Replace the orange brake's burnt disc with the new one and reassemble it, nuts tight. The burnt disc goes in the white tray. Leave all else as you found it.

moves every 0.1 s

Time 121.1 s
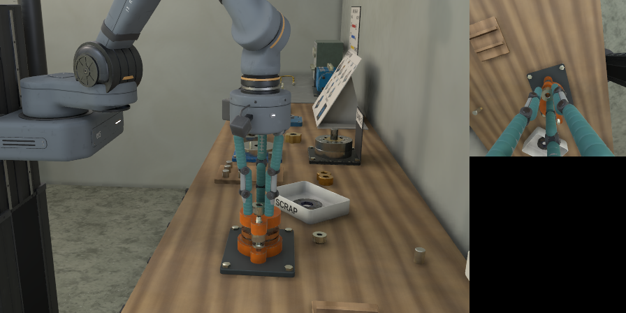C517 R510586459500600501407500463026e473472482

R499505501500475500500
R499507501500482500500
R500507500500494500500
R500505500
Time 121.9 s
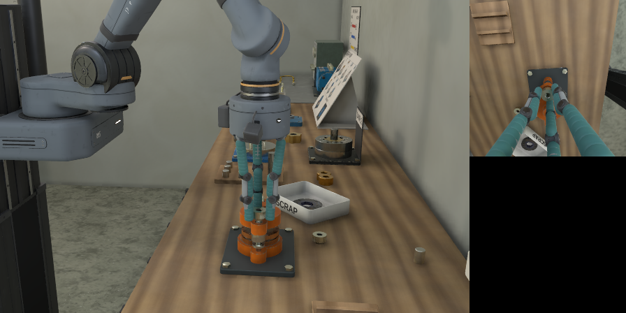C517 R510588459500600501415500448026e474473481

R499503501500530500500
R499503501500548500500
R499503500500556500500
R499503500500558500500
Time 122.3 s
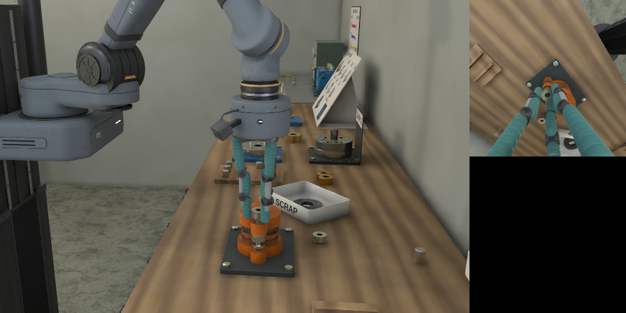C517 R510588459500600500401500516026e474473482

R499503500500559500500
R499503500500559500500
R499503500500558499500
R499503500500558499500
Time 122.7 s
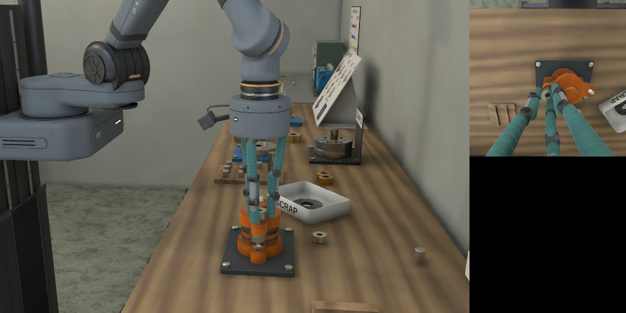C517 R510588459500600500449500586026e475473484

R499503500501558500500
R499503500501558499500
R499503500501558499500
R499503500501559499500
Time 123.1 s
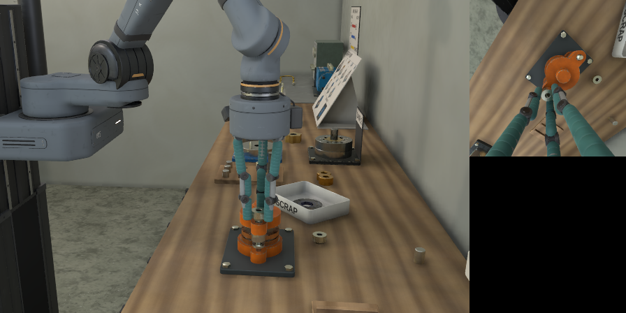C517 R510588459500600500533500594026e476474486

R499503500501558500500
R499503500501558500500
R499503500501558499500
R499503500501558499500
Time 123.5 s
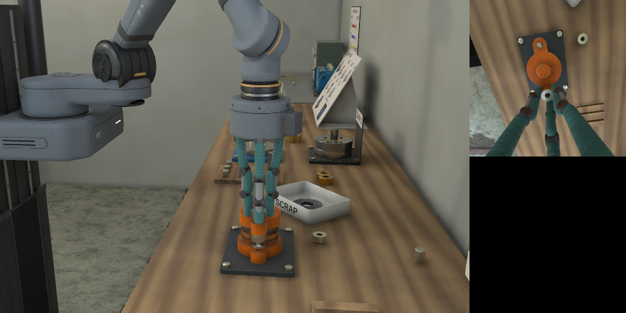C517 R510588459500600500594500535026e477475488

R499503500500559499500
R499503500500558500500
R499503500501558499500
R499503500500559499500
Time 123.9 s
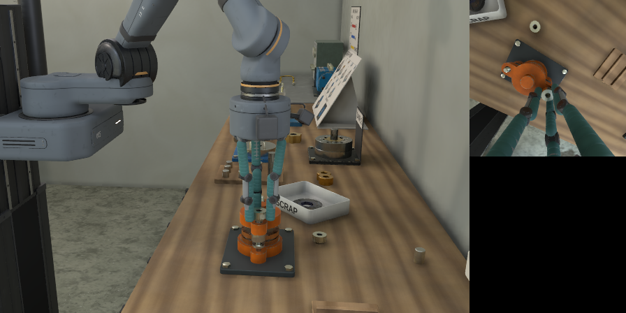C517 R510588459500600500587500451026e477477490

R499503500500559500500
R499503500501558500500
R499503500500558499500
R499503500500559499500
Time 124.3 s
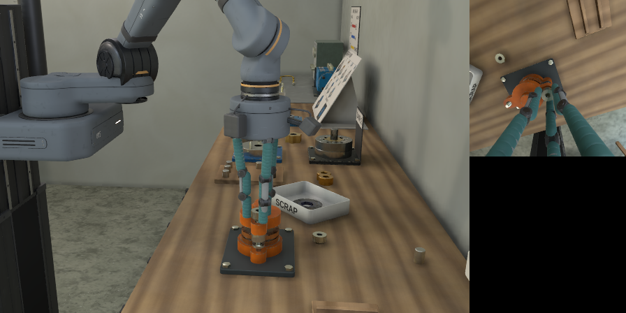C517 R510588459500600500518500402026e477478492

R499503500501558500500
R499503500501558500500
R499503500500559499500
R499503500500555499500
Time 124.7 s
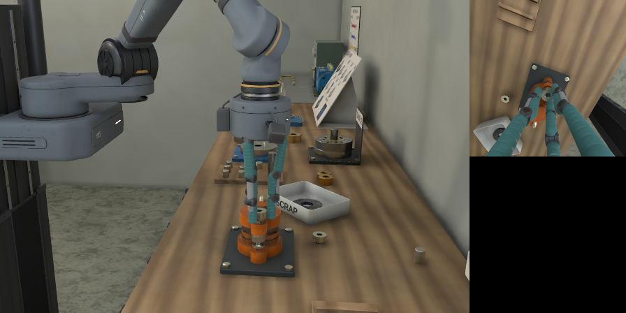C517 R510589459500600500436500423026e477480494

R499502500501534499500
hold
R499502500500503500500
hold
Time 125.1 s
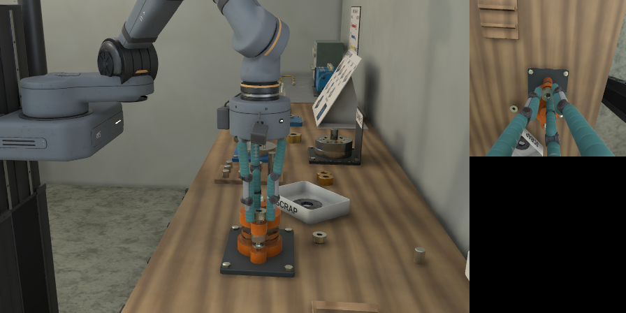C517 R510589459500600500423500437026e477480494

hold
R499502500500496500510
R499502500500489500509
R499502500500471500500
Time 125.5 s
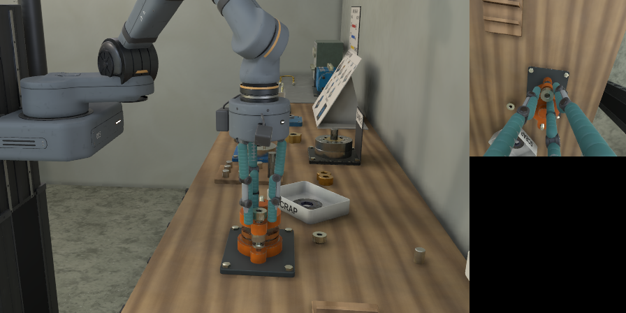C517 R510589459500600500432500426035e477480494

R500500500500453500500
R500499500500445500500
R500499500499443500500
R500500500499443500500
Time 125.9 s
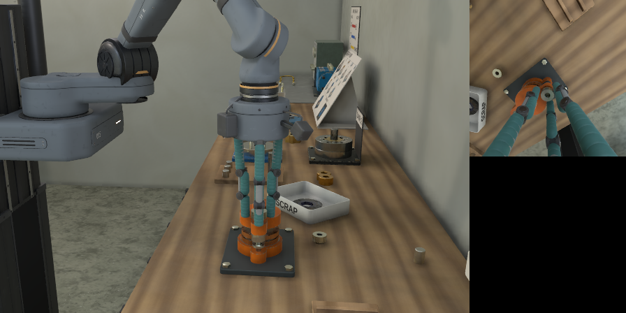C517 R510589459500600500509500400035e477479493

R500500500500443500500
R500500500500443501500
R500500499500443500500
R500500500500443500500
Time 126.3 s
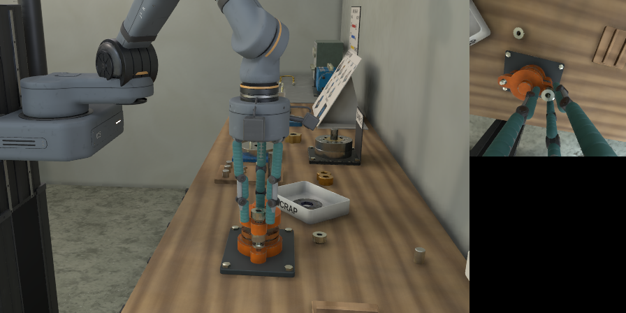C517 R510589459500600500583500444035e477477491

R500500500500443500500
R500500500500443500500
R500500500500443500500
R500500500500444501500
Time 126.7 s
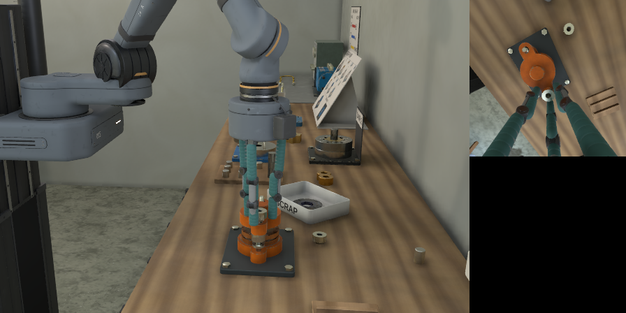C517 R510589459500600500596500527035e477476489

R500499500500443500500
R500500500500443500500
R500500500500443500500
R500500500500443500500
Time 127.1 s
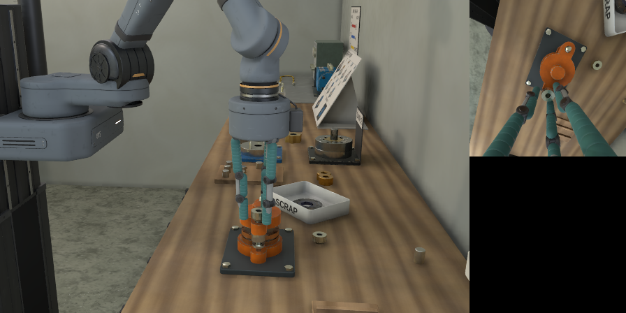C517 R510589459500600500541500591035e476474487

R500500500500443500500
R500500500500443500500
R500500500500443501500
R500500500500443501500
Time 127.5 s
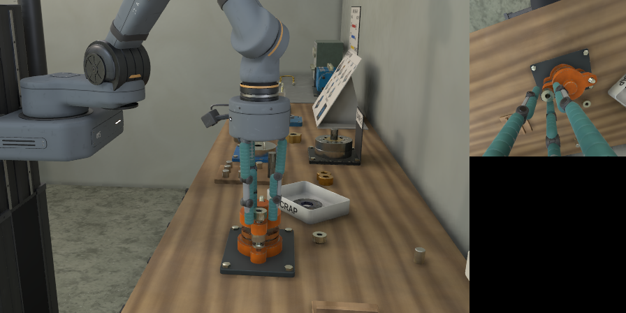C517 R510589459500600500455500589035e476474484

R500499500500443500500
R500499500500444500500e498499499
R500500500500443500500
R500500501500443500500
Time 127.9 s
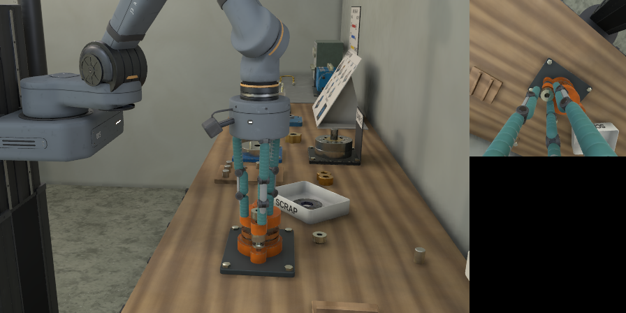C517 R510588459500600500403500523035e475473483

R500500500500443500500
R500500500500443500500
R500500500500448500500
R500500500500468500500
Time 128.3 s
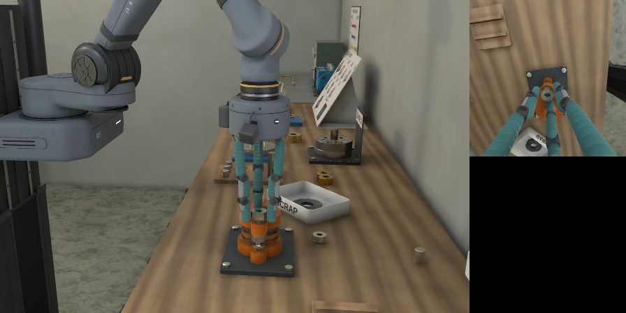C517 R510588459500600500415500447035e474473481

R500500500500489500500
hold
hold
R500500500500504500465
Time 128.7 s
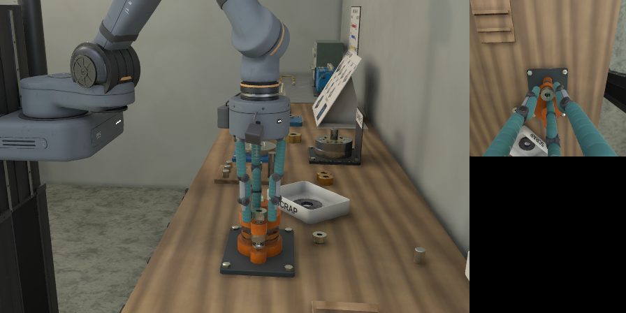C517 R510588459500600500417500444035e473473481

R500500500500511500500
R500500500500530500500
R500500500500548500500
R499500500500555500500
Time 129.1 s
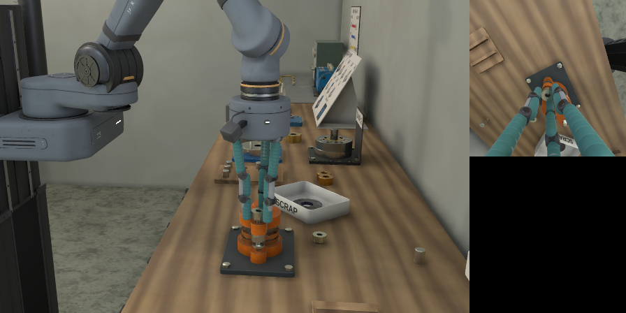C517 R510588459500600500400500494027e474473482

R499500500500556500500
R499500500501557500500
R499500500501557500500
R499500500500557500500
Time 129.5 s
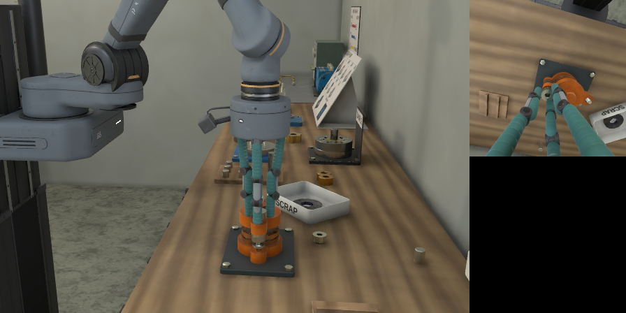C517 R510588459500600500431500572026e475473484

R499500500500557499500
R499500500501557499500
R499500500501557499500
R499500500500557499500
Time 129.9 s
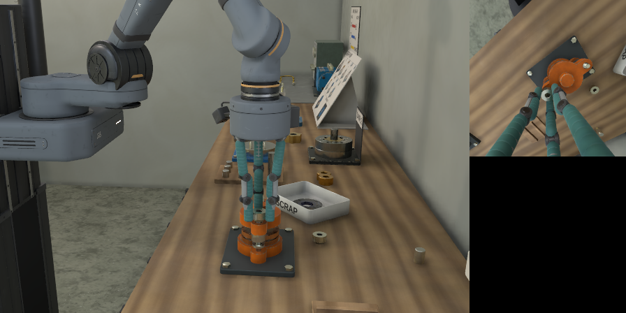C517 R510588459500600500511500599026e476474486

R499500500500557499500
R499500500501557499500
R499500500500557499500
R499500500500557499500
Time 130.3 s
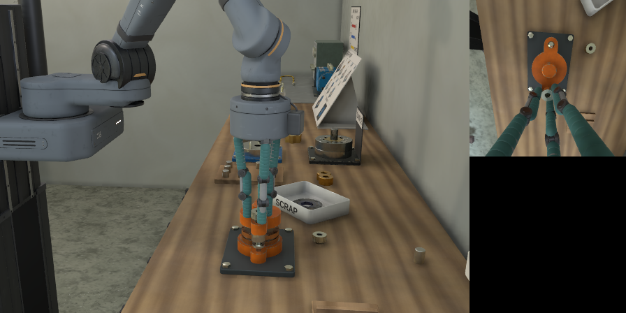C517 R510589459500600500583500555026e477475488

R499500500500557499500
R499500500500557499500
R499500500500557499500
R499500500500557500500
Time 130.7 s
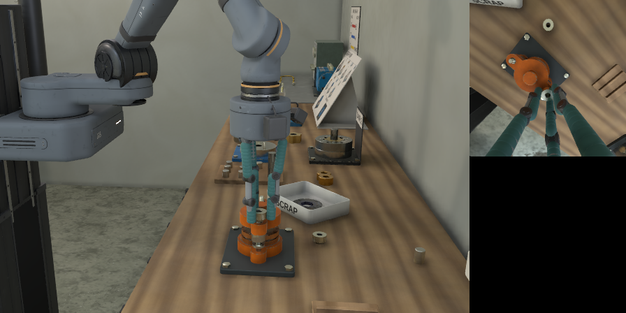C517 R510589459500600500596500472026e477476490

R499500500500557500500
R499500500500557499500
R499500500500557499500
R499500500500556500500
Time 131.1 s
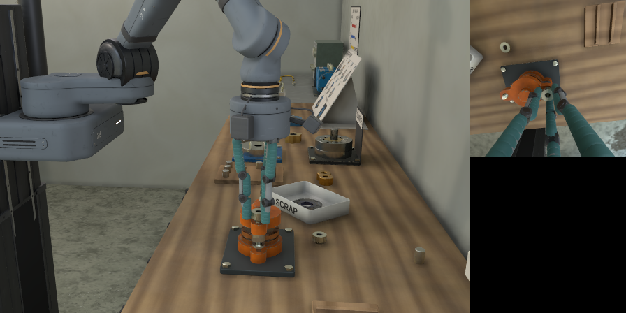C517 R510589459500600500540500408026e477478492

R499500500500557500500
R499500500500557499500
R499500500500556499500
R499500500500557499500
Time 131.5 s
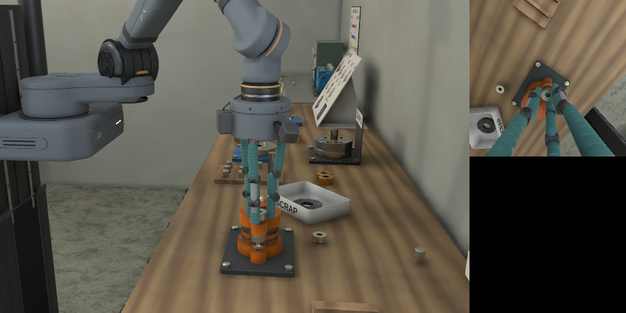C517 R510589459500600500456500410026e477479493

R499500500500553499500
R499500500500533500500
hold
hold
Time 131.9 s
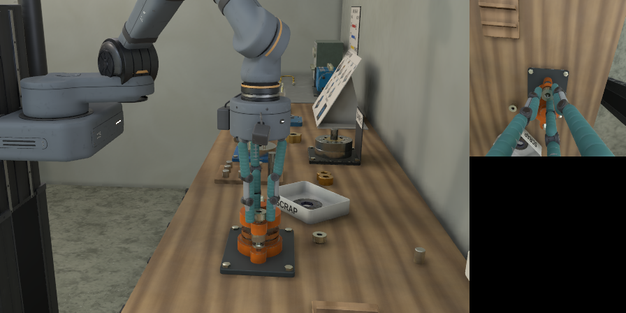C517 R510589459500600500424500435026e477480494

R499500500500500500500
R499500500500499500510
R499500500500496500509
R499500500500489500500
R501500500500470500500
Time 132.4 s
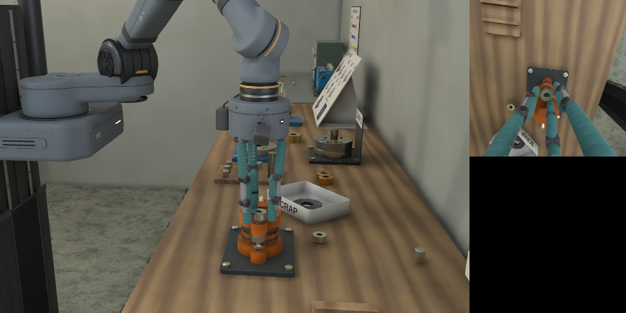C517 R510589459500600500429500430035e477480494

R501500500500452500500
R500500500500445500500
R500500500500443500500
R500500500500442500500
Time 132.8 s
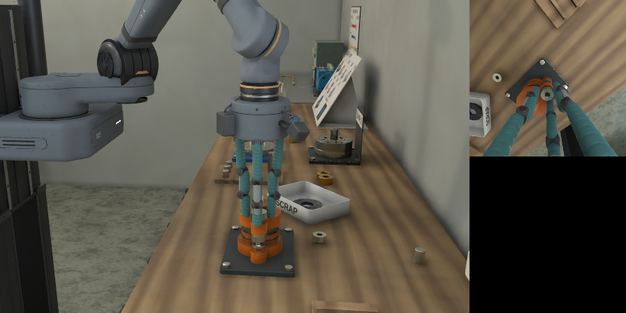C517 R510589459500600500500500400035e477479492

R501500499500443500500
R500500500500443500500
R500500500500443500500
R500500500500443500500
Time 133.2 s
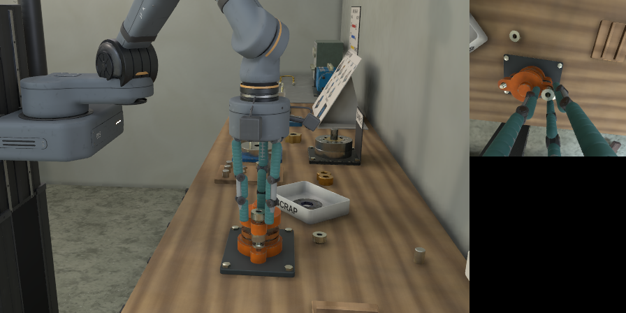C517 R510589459500600500577500437035e477477491

R500500500500443500500
R500500500500443500500
R500500500500444500500
R500500500500443500500
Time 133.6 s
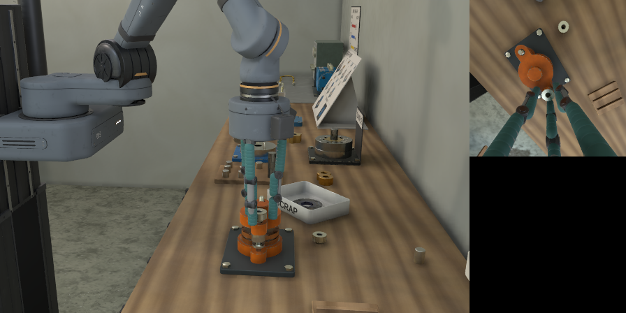C517 R510589459500600500598500518035e477476489

R500500500500443500500
R500500500500443500500
R500500500500443500500
R500500500500443501500
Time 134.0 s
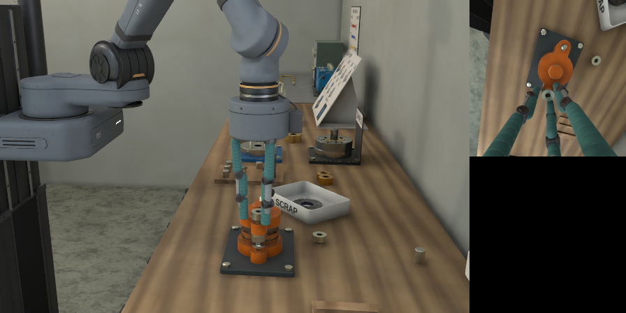C517 R510589459500600500549500587035e476474487

R500500500500443501500e500499498
R500500500500443500500
R500500500500443500500
R500500500500443500500
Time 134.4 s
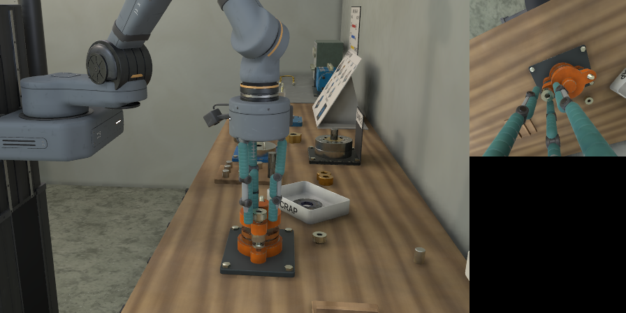C517 R510589459500600500464500593035e476474485

R500500500500443500500
R500500500500444500500
R500500500500444500500
R500500500500443500500
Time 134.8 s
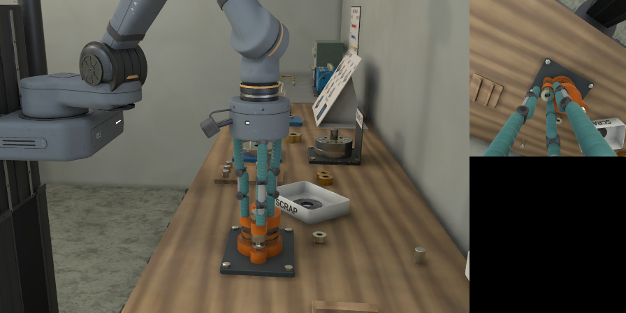C517 R510589459500600500405500532035e475473483

R500500500500443500500
R500500500500443500500
R500500500499448500500
R500500500500468500500
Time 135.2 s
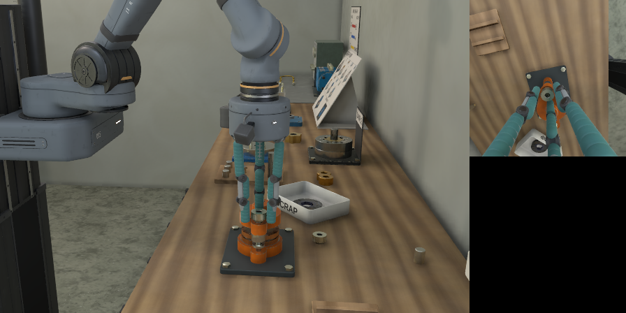C517 R510589459500600500413500450035e474473481

R500500501500489500500
hold
R500500500
R500500499500501500465
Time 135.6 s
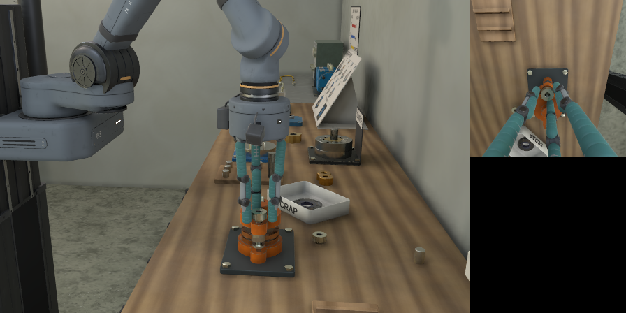C517 R510589459500600500419500442035e473473480

R500500499500504500500
R500500500500511500500
R500500501500529500500
R499500500501547500500
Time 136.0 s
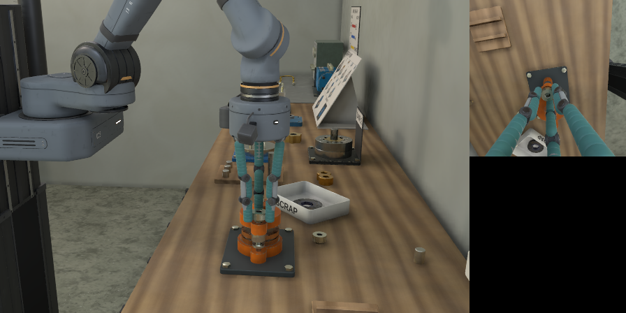C517 R510589459500600500408500461027e474473481

R499500500501556500500
R499500500500557500500
R499500500500557500500
R499500500501557500500
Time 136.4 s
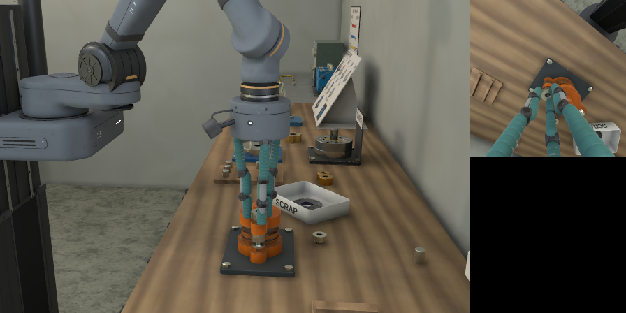C517 R510589459500600500411500545026e475473483

R499500500501557500500
R499500500500557499500
R499500500500557499500
R499500500501557500500
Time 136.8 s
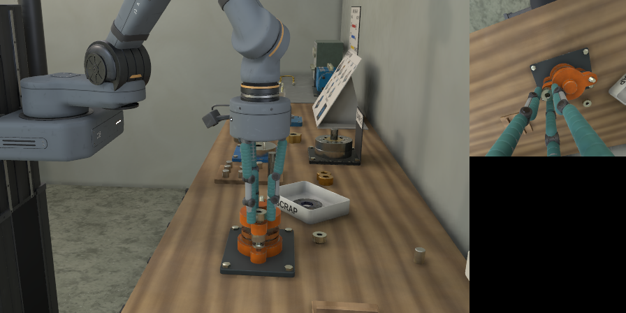C517 R510589459500600500477500597026e476474485

R499500500501557499500e502503508
R499500500500557499500
R499500500500557500500
R499500500500557500500
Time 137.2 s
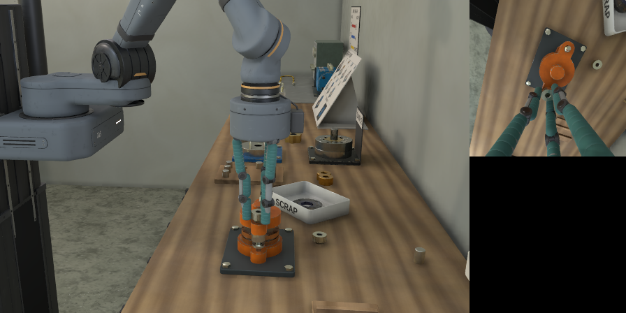C517 R510589459500600500560500580026e477475488

R499500500500557499500
R499500500500557499500
R499500500500557499500
R499500500500557500500
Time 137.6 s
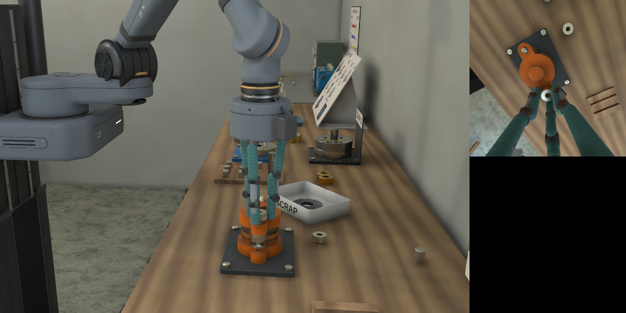C517 R510589459500600500600500505026e477476490

R499500500500557500500
R499500500500557500500
R499500500500557499500
R499500500500557499500
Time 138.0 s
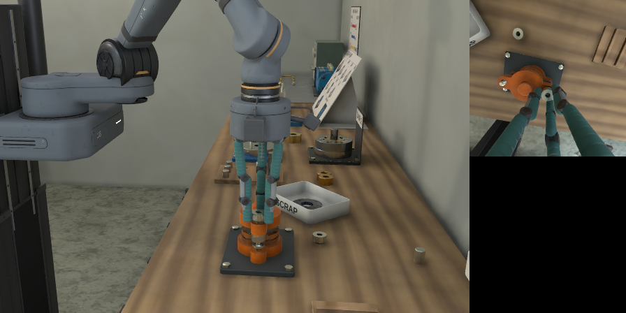C517 R510589459500600500568500427026e477478492

R499500500500557500500
R499500500500557500500
R499500500500557499500
R499500500500557499500
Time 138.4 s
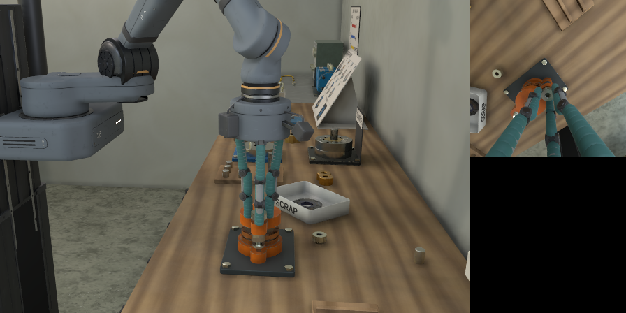C517 R510589459500600500487500401026e477479493

R499500500501557499500
R499500500501553499500
R499500500500533500500
hold
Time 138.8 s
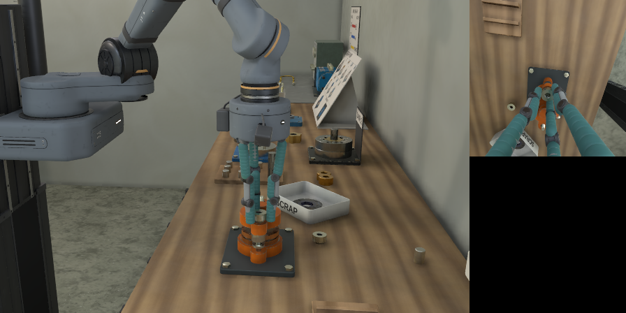C517 R510589459500600500425500434026e477481494

R499500500500501500500
hold
R499500500500499500510
R499500500500496500509
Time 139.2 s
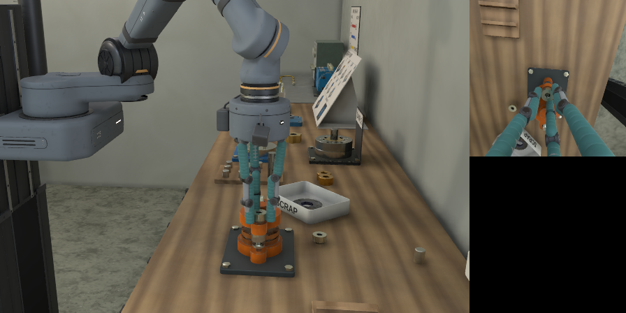C517 R510589459500600500425500434030e477481494

R499500500500489500500
R500499500500470500500
R501500500500452500500
R501500500499444500500
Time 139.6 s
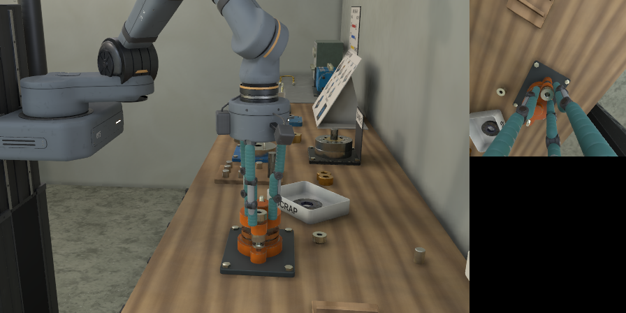C517 R510589459500600500469500405036e477480493

R500500499499443500500
R500500500500443500500
R500500500500443500500
R500500500500443500500
